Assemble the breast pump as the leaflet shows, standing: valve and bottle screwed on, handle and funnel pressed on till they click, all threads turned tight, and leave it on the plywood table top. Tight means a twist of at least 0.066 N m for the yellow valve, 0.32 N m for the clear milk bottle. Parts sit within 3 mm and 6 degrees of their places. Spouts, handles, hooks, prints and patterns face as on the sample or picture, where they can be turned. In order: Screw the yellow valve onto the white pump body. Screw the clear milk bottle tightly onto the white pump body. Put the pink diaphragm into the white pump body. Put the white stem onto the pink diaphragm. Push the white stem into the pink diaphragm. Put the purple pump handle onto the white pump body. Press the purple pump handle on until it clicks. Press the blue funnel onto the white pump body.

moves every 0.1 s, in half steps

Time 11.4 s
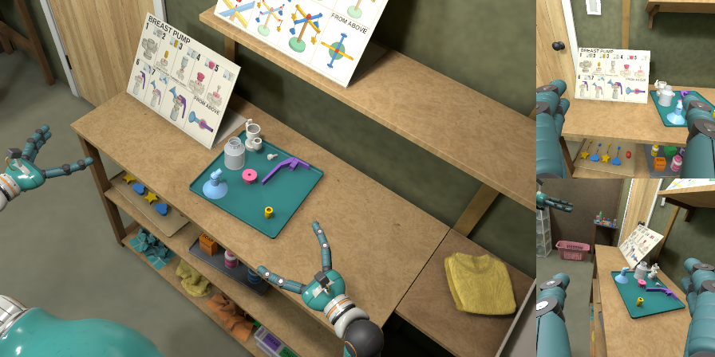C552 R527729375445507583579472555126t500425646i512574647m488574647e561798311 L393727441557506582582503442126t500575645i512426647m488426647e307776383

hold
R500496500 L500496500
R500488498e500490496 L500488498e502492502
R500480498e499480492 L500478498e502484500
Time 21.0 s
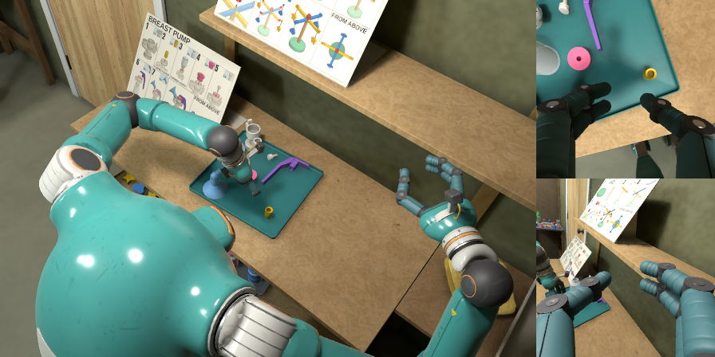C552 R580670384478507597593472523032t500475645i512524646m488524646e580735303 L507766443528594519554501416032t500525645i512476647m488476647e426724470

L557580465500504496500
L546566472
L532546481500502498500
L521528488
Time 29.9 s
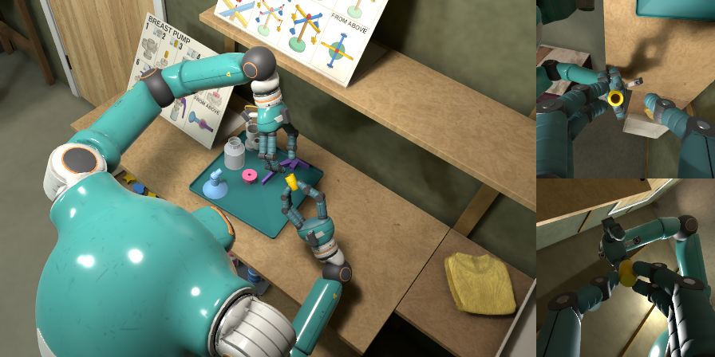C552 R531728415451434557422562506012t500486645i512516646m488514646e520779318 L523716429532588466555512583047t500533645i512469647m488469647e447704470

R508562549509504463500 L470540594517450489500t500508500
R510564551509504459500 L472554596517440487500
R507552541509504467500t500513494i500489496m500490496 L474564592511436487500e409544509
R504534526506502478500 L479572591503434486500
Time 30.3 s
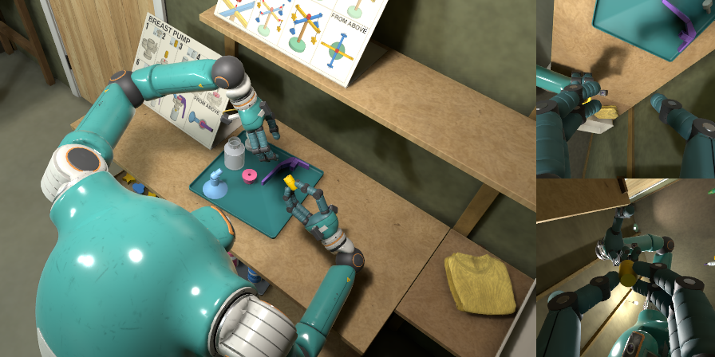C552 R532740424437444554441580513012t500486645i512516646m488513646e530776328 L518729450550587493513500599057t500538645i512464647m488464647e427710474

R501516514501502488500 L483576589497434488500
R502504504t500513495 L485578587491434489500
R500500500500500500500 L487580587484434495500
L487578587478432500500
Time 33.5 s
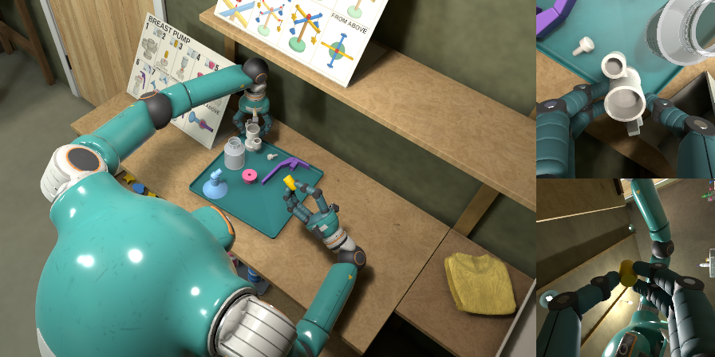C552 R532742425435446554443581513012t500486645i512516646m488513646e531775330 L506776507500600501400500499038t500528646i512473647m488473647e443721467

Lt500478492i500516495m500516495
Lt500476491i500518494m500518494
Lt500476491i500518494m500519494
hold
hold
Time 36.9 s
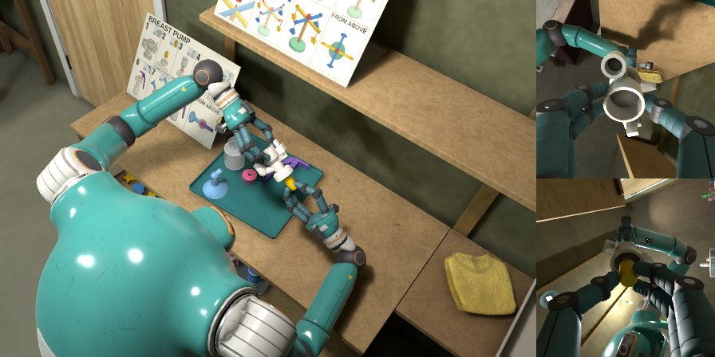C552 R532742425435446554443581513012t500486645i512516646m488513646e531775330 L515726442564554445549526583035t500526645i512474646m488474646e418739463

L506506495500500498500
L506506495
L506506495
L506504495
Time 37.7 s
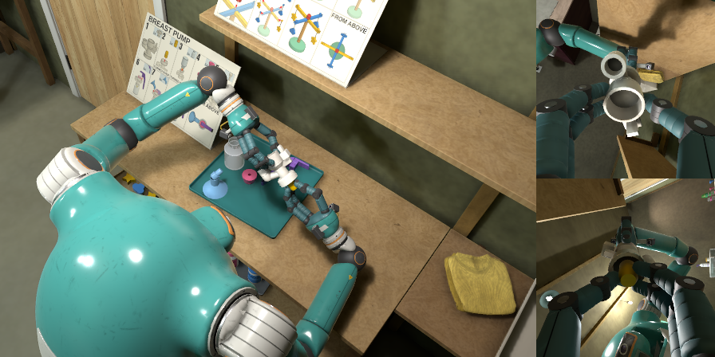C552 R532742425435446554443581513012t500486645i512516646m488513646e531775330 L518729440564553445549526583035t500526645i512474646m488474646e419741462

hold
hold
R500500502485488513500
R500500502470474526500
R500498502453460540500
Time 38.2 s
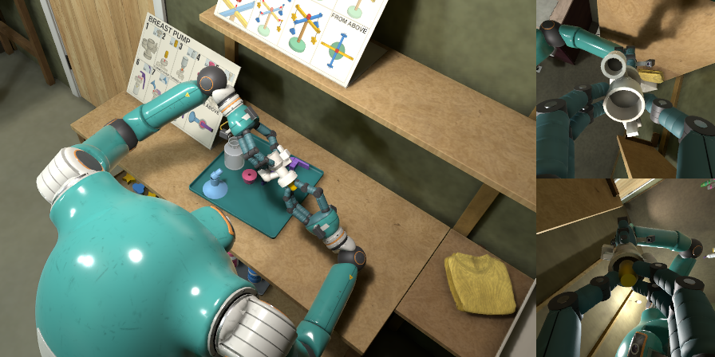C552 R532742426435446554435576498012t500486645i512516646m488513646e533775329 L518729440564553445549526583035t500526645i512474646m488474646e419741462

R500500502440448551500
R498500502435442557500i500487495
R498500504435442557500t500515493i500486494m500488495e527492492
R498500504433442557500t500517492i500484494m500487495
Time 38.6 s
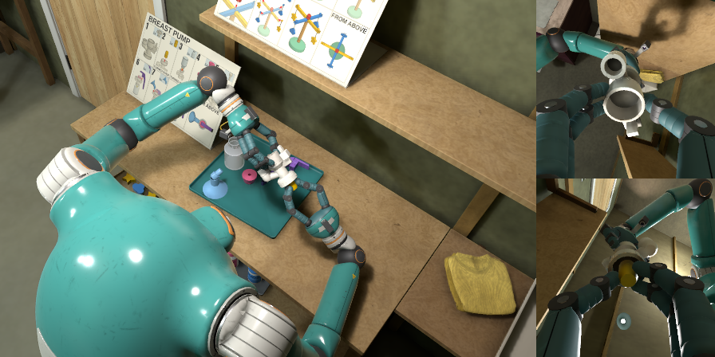C552 R532742426435445553425531442012t500486645i512516646m488513646e540773327 L518729439564553445549526583035t500526645i512474646m488474646e419741462

R498500502433442557500
R498500500433442557500 L502498500
R496500500433442559500
R496500502433442559500
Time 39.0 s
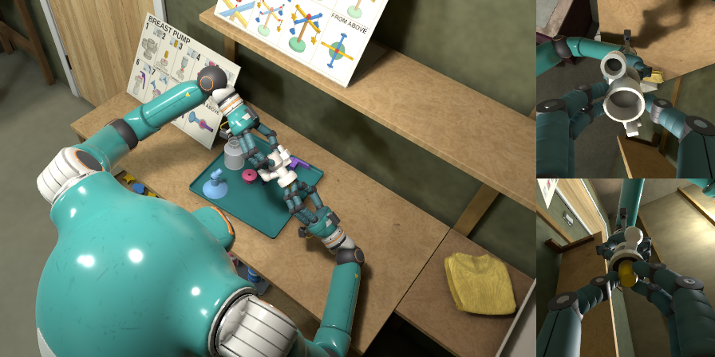C552 R532742426436444553452474416011t500486645i512515646m488513646e547770324 L518729440564553445549526583035t500526645i512474646m488474646e420741463

R496500500433442557500
R496498500433440557500
R496498500435442557500
R496498500444450550500
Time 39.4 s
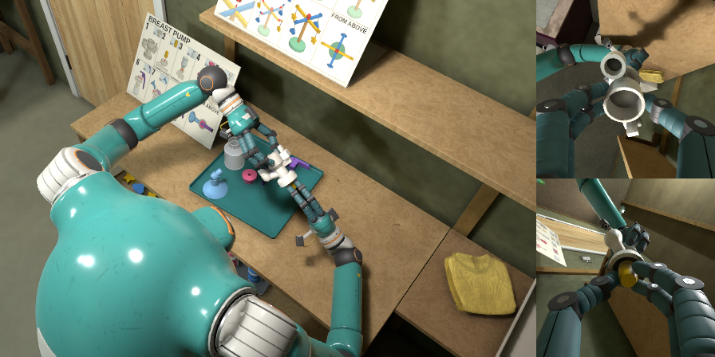C552 R531743426438444554518422440011t500486645i512515646m488513646e555765322 L518729440564553445550526583035t500526645i512474646m488474646e420741463

R496498498455460538500
R498498498466470529500
R498498500474476524500
R498498500478480520500
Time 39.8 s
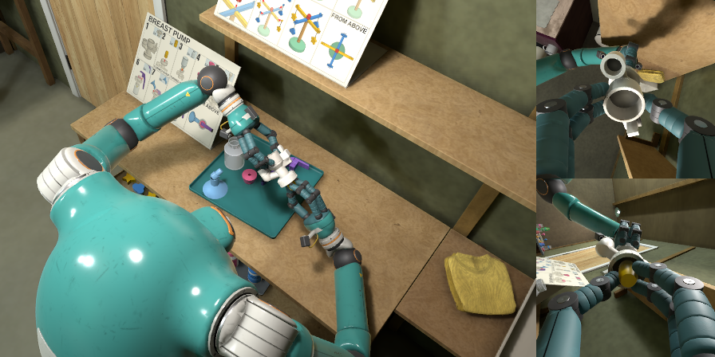C552 R531743426438444555549418471011t500486645i512515646m488513646e559762321 L518729440564553445550526583035t500526645i512474646m488474646e420741463

R498498500478480518500
R498498500478480520500
R498496500478480520500
R498496500476480518500
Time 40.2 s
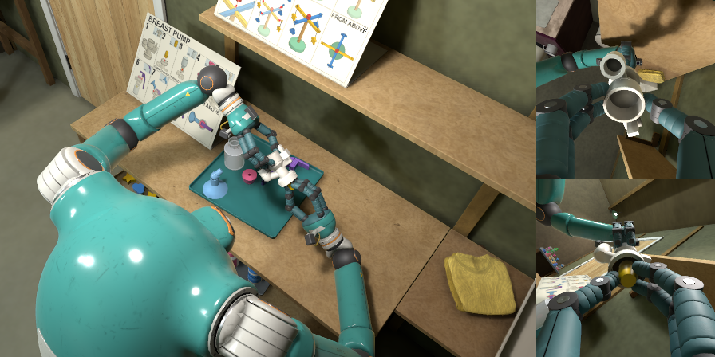C552 R531743426438444555564423493011t500486645i512515646m488513646e562760320 L518729440564553445549526583035t500526645i512474646m488474646e420741463

R498498500476478520500
R500500500500500500500 L500500500500500500500
hold
hold
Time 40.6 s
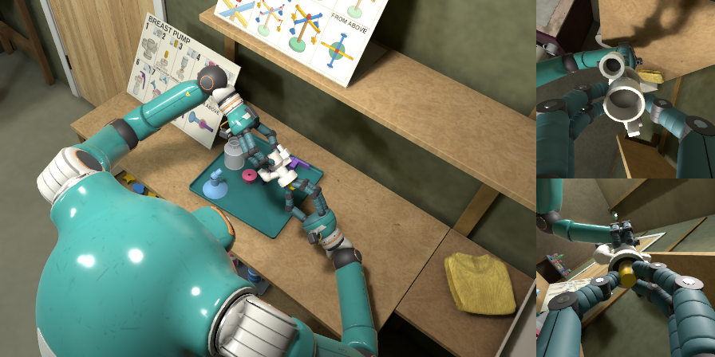C552 R531743426438445556566425499011t500486645i512515646m488513646e563759320 L518729440564553445549527583035t500526645i512474646m488474646e420741463

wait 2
Rt500516493i500485494
Rt500508497i500493497m500494498
R500498498t500499500i500501500m500501500
Rt500498500i500502500m500502500
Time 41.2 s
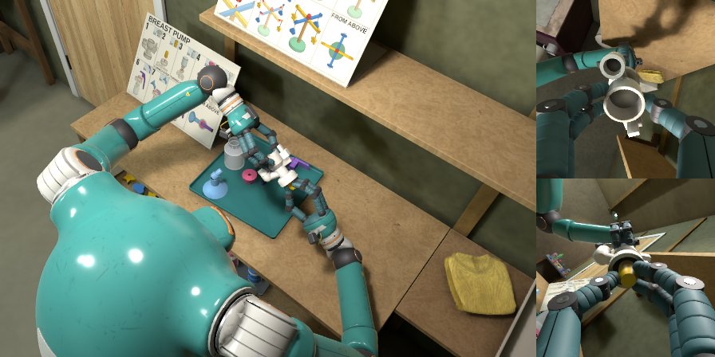C552 R531742425438445556566425499014t500485645i512516647m488515646e563759320 L518728440564553445549527583035t500526645i512474646m488474646e420741463

Rt500497500i500503500m500503500
Rt500497500i500504500m500503500
Rt500492500i500508500m500509500
Rt500492500i500506500m500510500
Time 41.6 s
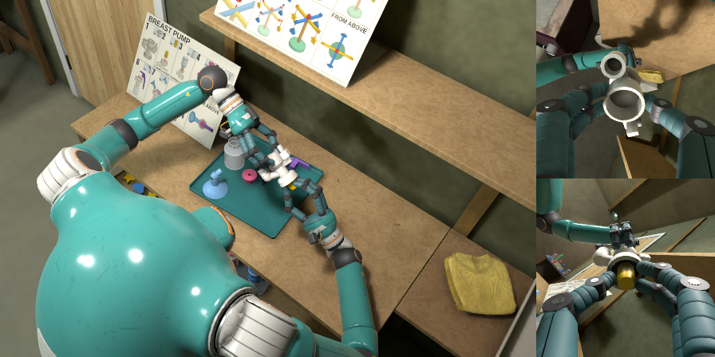C552 R531742425438444555566425499025t500479645i512522647m488520646e563759320 L518729440564553445549526583035t500526645i512474646m488474646e420741463

Rm500507500
R502500500m500502500
R506498496
R513492491
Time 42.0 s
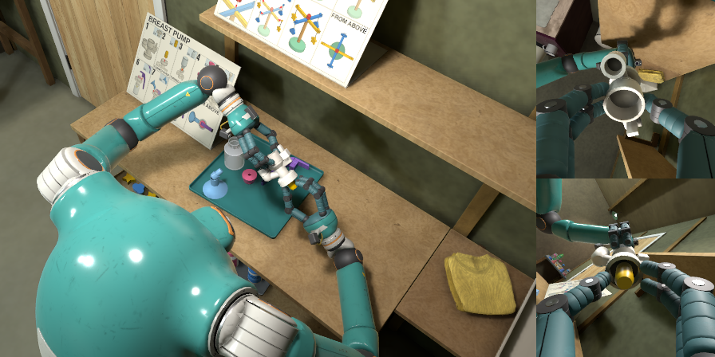C552 R532742425438445556566425499033t500475645i512524647m488525646e564758320 L518729440564553445549526583035t500526645i512474646m488474646e420741463

R520486482500500498500
R526480474502502496500
R531478470511510487500 L500498500
R528480474520520474500t500495500i500505500m500505500
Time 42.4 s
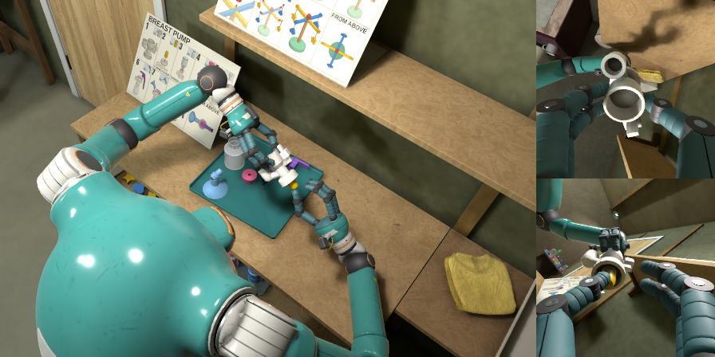C552 R538738419437446556560421492033t500474645i512525647m488524646e566756315 L518728440564553445549526583035t500526645i512474646m488474646e420741463

R520486482534530457500t500485500i500513500m500513500
R511492491545540443500t500479500i500521500m500521500
R504498500551544436500t500480500i500521500m500521500 L498496500504504500500
R497506508556544430500t500487500m500515500 L496490496510508499500
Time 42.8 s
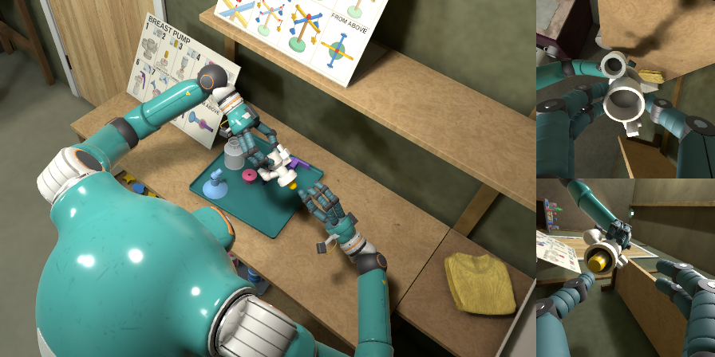C552 R540737418432455559514414451075t500453645i512545647m488545647e566756311 L517728440563555445551524583035t500526645i512474646m488474646e420740463

R493510513558542426500 L493482491526516496500
R490512519560538427500 L491474487545524492500
R486516525562536425500 L489464485561534489500
R484522529562534425500 L489462481571542488500
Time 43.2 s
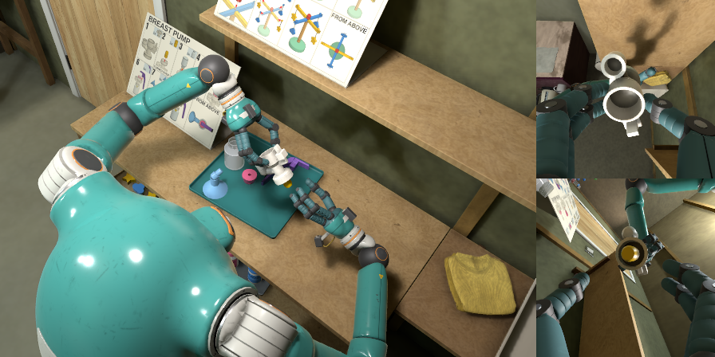C552 R537740423428468561456454423084t500449645i512549647m488550647e563759314 L515722437557569456568491573035t500526645i512474646m488474646e424731468

R481524533562530425500 L495462482577544486500
R479526534562528425500 L501466484580544484500
R477530538562524423500 L507470487580544482500
R475532542562522423500 L515476489578544480500
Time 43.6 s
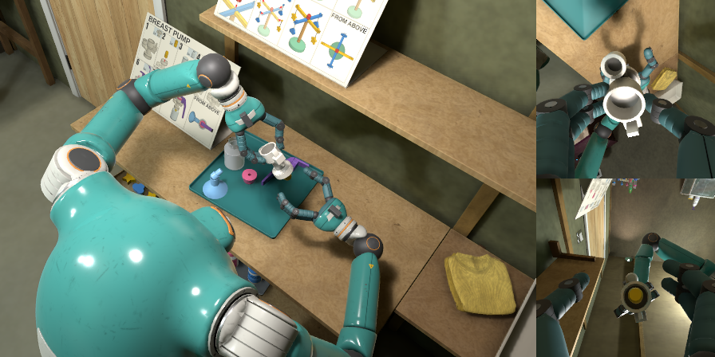C552 R532747431425481563434525429084t500449645i512549647m488550647e558763321 L516715434556582484582450528035t500526645i512474646m488474646e432715472

R470532546565520421500 L525482490578544478500
R470534550565516421500 L537488493576542476500
R470538552565512421500 L557498495570536474500
R468538552565510421500 L572510498558526473500
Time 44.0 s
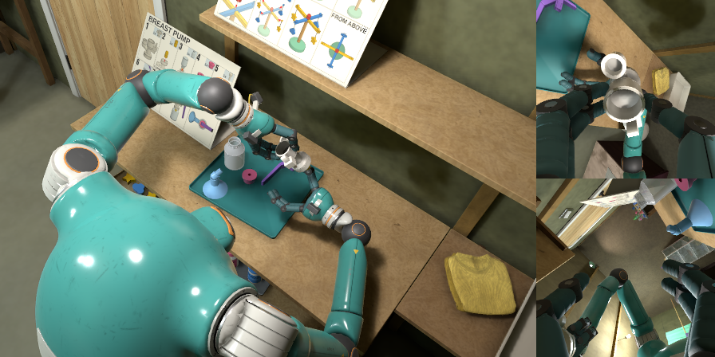C552 R525755442424494565463586464084t500449645i512549647m488550647e553765331 L526713433569572510571436472035t500526645i512474646m488474646e438708472

R466540553565508419500 L591524497538508477500
R463540555563506419500 L601534492514488481500e571536468
R465540555563502419500 L599540486485464489500e590542453
R465540557563500417500 L590544481462446497500e599538440
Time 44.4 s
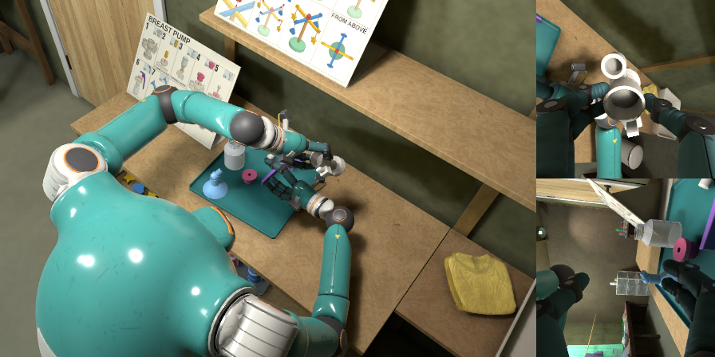C552 R518764454427508567521597512084t500449645i512549647m488550647e548766340 L547721432573564524569430480035t500526645i512474646m488474646e453714466

R463542557561496419500 L574540474445436506500e596524434
R461542557559494417500 L557536468437432511500e583498439
R461542557557490414500 L539532463435432515500e568476451
R461540555555488418500 L527526462436436517500e556480456
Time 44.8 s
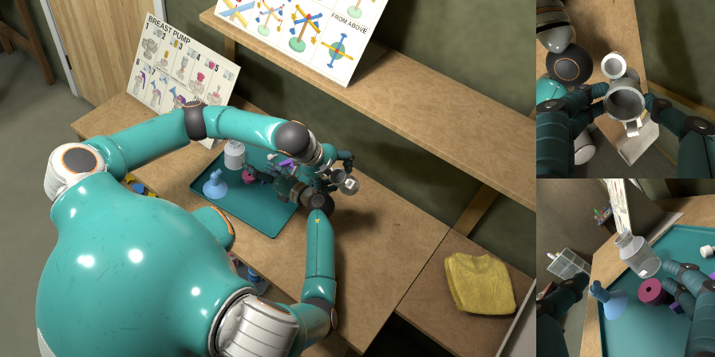C552 R509773467432522569568553551084t500449645i512550647m488550647e543764350 L558729425554581522568443546035t500526645i512474646m488474646e471714453

R466536551548486426500 L517522463442444517500e541482465
R470530544541488435500 L511516465451454516500e531488470
R479522530530490452500 L504510474465468511500
R487516517518494471500 L501506484479480508500
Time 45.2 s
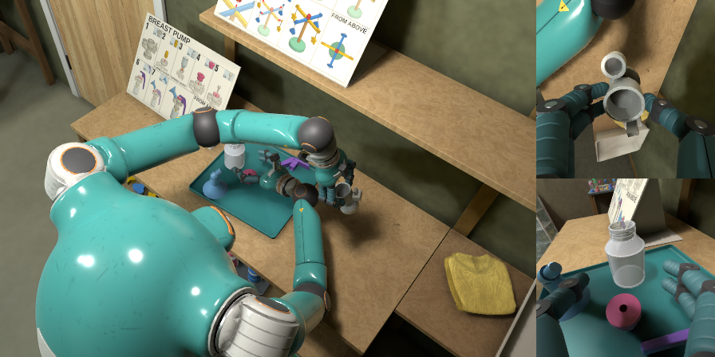C552 R504779475436530571576508565084t500449645i512550647m488550647e540761358 L560732418541591509554468578035t500526645i512474646m488474646e478712446

R495504510509496487500 L501502492490490503500t500478492i500519494
hold
R500500500
hold
R498500500
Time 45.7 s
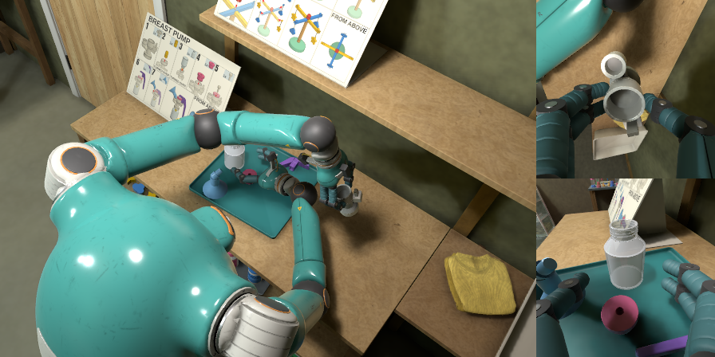C552 R503780476437531571575500566084t500449645i512550647m488550647e539761359 L560732417539592506551473582035t500526645i512474646m488474646e479712445

R493504507
R485508515
R478512524
R473514530
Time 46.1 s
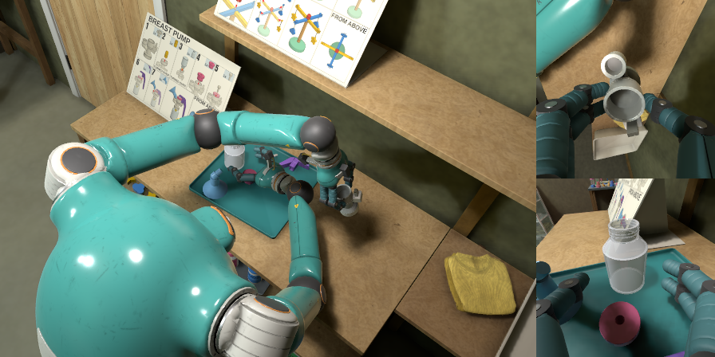C552 R500782479437531571575501566084t500449645i512550647m488550647e537760363 L560732417539592506551473582035t500526645i512474646m488474646e479712445

R471512530
R474512528
R480510522500502500500
R487508517t500506500i500496500m500496500
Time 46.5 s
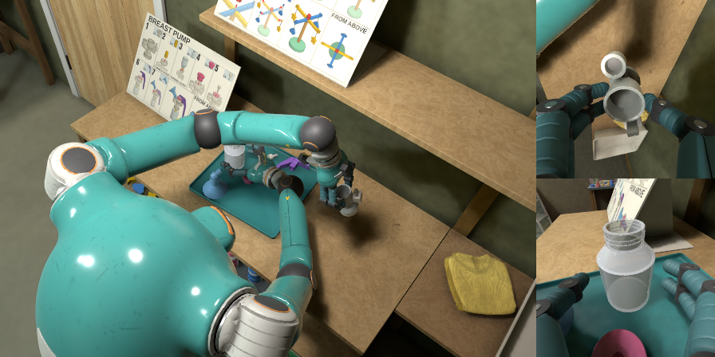C552 R495784485437531571575501566084t500449645i512550647m488550647e532757369 L560732417539592506551473582035t500526645i512474646m488474646e479712445

R491504511t500507500i500495500m500495500
R495502508m500495500
Rt500502500i500495500m500495500
Ri500495500m500495500
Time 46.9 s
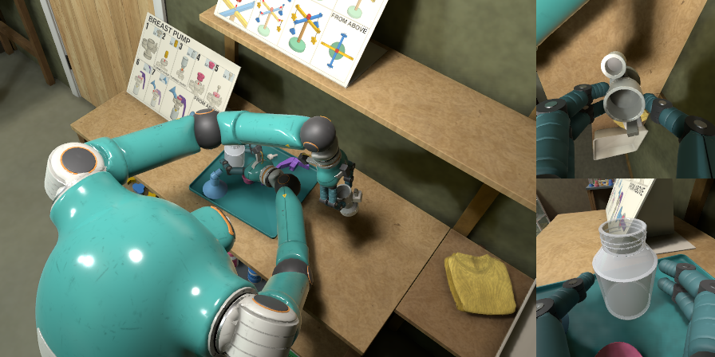C552 R493785487437531571575501566072t500455645i512545647m488545647e530756371 L560732417539592506551473582035t500526645i512474646m488474646e479712445

Rt500501500i500495500m500495500
Rt500504500i500495500m500495500
Rt500505500i500495500m500495500
Rt500505500i500495500m500495500
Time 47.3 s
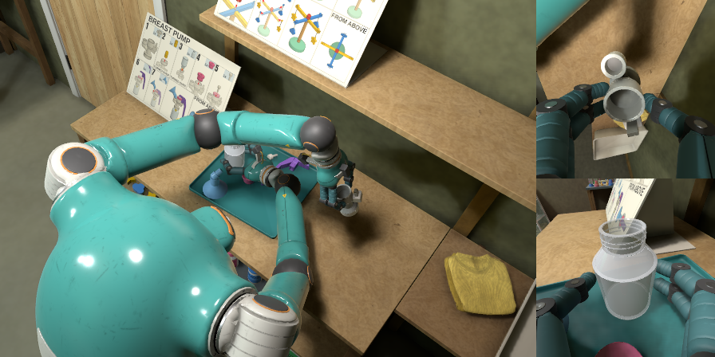C552 R493785487437531571575500566066t500457645i512540647m488540647e530756371 L560732417539592506551473582035t500526645i512474646m488474646e479712445

Rt500505500i500495500m500495500
Rt500505500i500495500m500495500
Rt500501500i500499500m500499500
Rt500510499i500493499m500493499
Rt500520496i500485497m500485497
Rt500528492i500479495m500479495
Rt500527493i500479495
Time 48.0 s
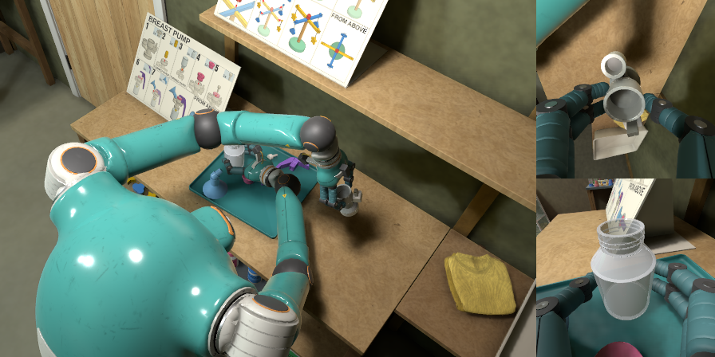C552 R493785486437531571575500566056t500463645i512536647m488535646e530756371 L560732417539592506551473582035t500526645i512474646m488474646e479712445

Rt500527493i500477495m500478495
hold
hold
R500492500
R500484498 L500498502
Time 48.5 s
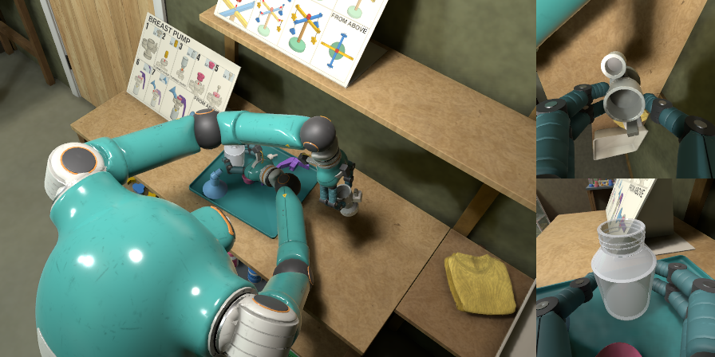C552 R493784486437531571575500566055t500463645i512536647m488535646e530756371 L560732417539592506551473582035t500526645i512474646m488474646e479712445

R507470487 L500494504500500498500
R515458469500502500500e531518464 L500490506502502494500
R531456444e543528441 L500482506505506486500
R542458423500502500500e550532424 L500476506508506477500
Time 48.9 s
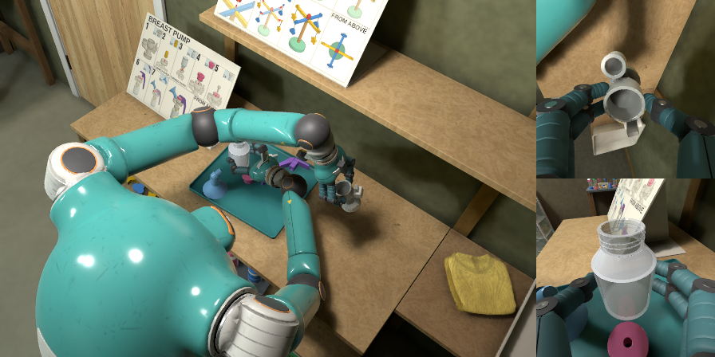C552 R498775478438531572576500565055t500463645i512536647m488535646e537759363 L560729419546588508551467579035t500526645i512474646m488474646e477712447

R550472404500502500500 L500474504506496470500
R555484392502502500500 L500476500500484472500
R559494386502502500500 L499484492487466485500e500500500
R560500384502502500500 L495492488476448500500e517476491
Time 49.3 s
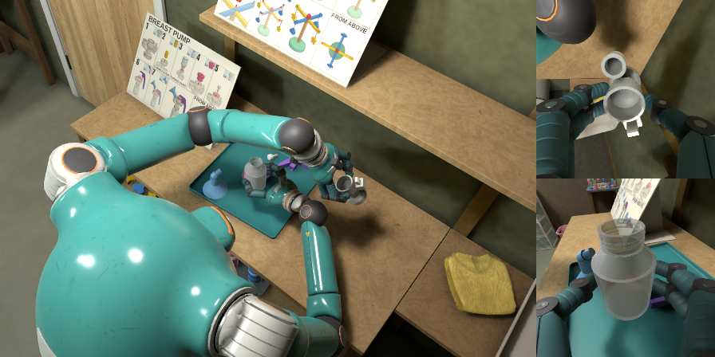C552 R511772454441531574578500563055t500463645i512535647m488535646e548766340 L560725418557581514530464588035t500526645i512474646m488474646e474715450

R560506384500502500500 L491500485469436516500e527448486
R557510386500504500500 L487508485464432527500e527430486
R557514386 L483512487463430533500e525422486
R555520386500504502500 L479516488465430535500e519426488
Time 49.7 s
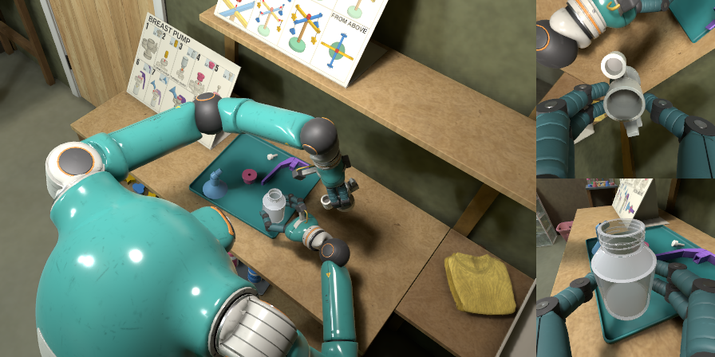C552 R524775429443531576580500560055t500463645i512535647m488535646e553767314 L556727415531594514485490598035t500526645i512474646m488474646e480701447

R553526388500504502500 L473522488469434534500e511436489
R551528394500504500500 L465526485471438532500e505454492
R541530413500504500500 L453536480476450528500e494480505
R529534434500504500500 L443548479482464523500e486510519
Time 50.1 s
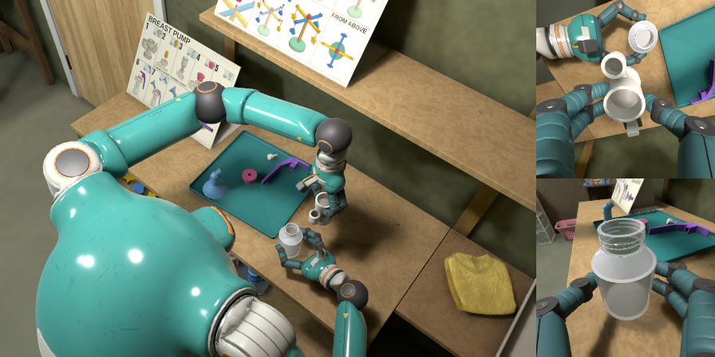C552 R533781409445531578582500558055t500463645i512535647m488535646e550764291 L549733411508600504449501586035t500526645i512474646m488474646e481691445

R517530461500504500500 L440550479491480513500
R510522481 L441548479496490506500
R504514494 L457534484
R500508498 L473522490
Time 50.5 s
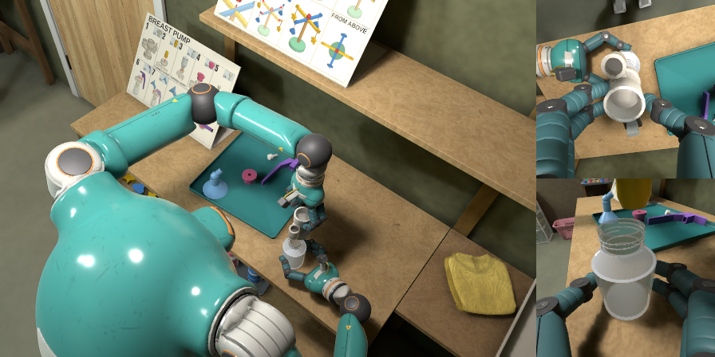C552 R536786404447531579583500556055t500463645i512535647m488535646e547763286 L536743407502600500441502580035t500526645i512474646m488474646e477698451

R500504500 L486512495
hold
hold
hold
L500504498500500502500
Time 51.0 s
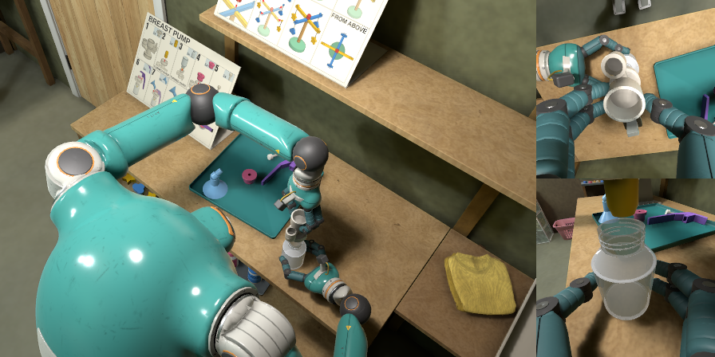C552 R536786404447531579583501556055t500463645i512535647m488535646e547764286 L535745406502600499441501580035t500526645i512474646m488474646e476699451

L500510498
L500520498500500502500
L502526498
L502524500
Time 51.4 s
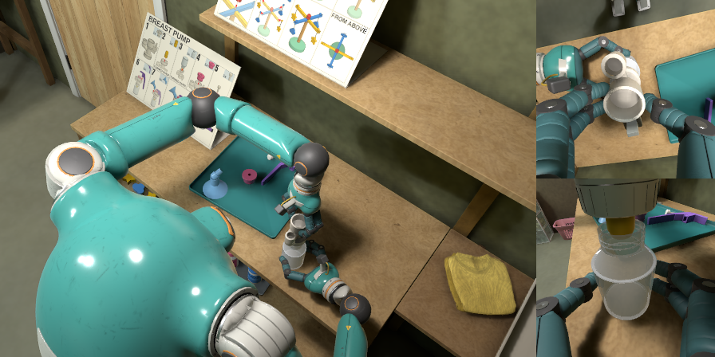C552 R536786404447531579583501556055t500463645i512535647m488535646e547764286 L535748406500600499441501580035t500526645i512474646m488474646e476701451

L500516500
hold
hold
L500500500
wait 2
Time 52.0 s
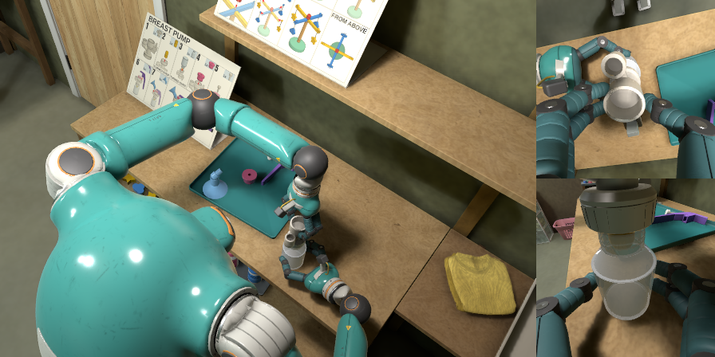C552 R536786404447531579583501556055t500463645i512535647m488535646e547764286 L535751406501600499441501580035t500526645i512474646m488474646e476702451

L502500500498500500500
L502502500
L500504502
L500508500
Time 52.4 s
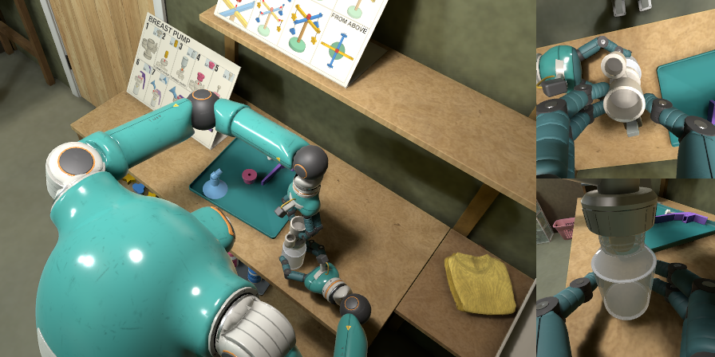C552 R536786404447531579583501556055t500463645i512535647m488535646e547764286 L535751406501600499441502580035t500526645i512474646m488474646e476703451

L500510500
L500510500
L500510500
L500510500
